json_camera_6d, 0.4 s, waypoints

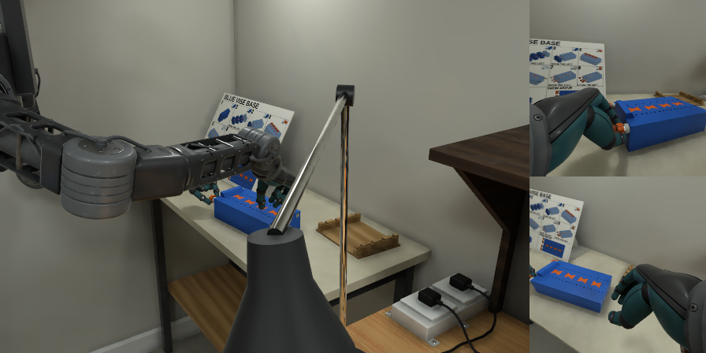R 9 62 1141, -24 77 59, 77 -22 60, 20, tips 15 29 124, 24 64 125, 6 64 125, -10 40 66. L -155 62 1404, 61 79 -4, -70 51 -50, 6, tips 15 -32 124, 15 -62 125, 6 -44 64, -10 -42 56. Base. Camera 595, 0 -94 -34
{"right": {"position": [0.009, 0.062, 1.141], "rotation": [-0.589, -0.600, 0.541, 0.771, -0.218, 0.598], "gripper": 0.020, "thumb": [0.015, 0.029, 0.124], "index": [0.024, 0.064, 0.125], "middle": [0.006, 0.064, 0.125], "ring": [-0.010, 0.040, 0.066]}, "left": {"position": [-0.155, 0.062, 1.404], "rotation": [0.378, -0.330, -0.865, -0.697, 0.514, -0.500], "gripper": 0.006, "thumb": [0.015, -0.032, 0.124], "index": [0.015, -0.062, 0.125], "middle": [0.006, -0.044, 0.064], "ring": [-0.010, -0.042, 0.056]}, "base": [0.000, 0.000, 0.000]}

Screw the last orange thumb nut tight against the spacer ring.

{"right": {"position": [0.009, 0.062, 1.141], "rotation": [-0.589, -0.599, 0.542, 0.771, -0.218, 0.598], "gripper": 0.021, "thumb": [0.015, 0.029, 0.124], "index": [0.024, 0.064, 0.125], "middle": [0.006, 0.064, 0.125], "ring": [-0.010, 0.040, 0.066]}, "left": {"position": [-0.155, 0.061, 1.403], "rotation": [0.267, -0.228, -0.936, -0.615, 0.708, -0.348], "gripper": 0.000, "thumb": [0.017, -0.053, 0.117], "index": [0.018, -0.044, 0.118], "middle": [0.006, -0.045, 0.063], "ring": [-0.010, -0.042, 0.056]}, "base": [0.000, 0.000, 0.000]}
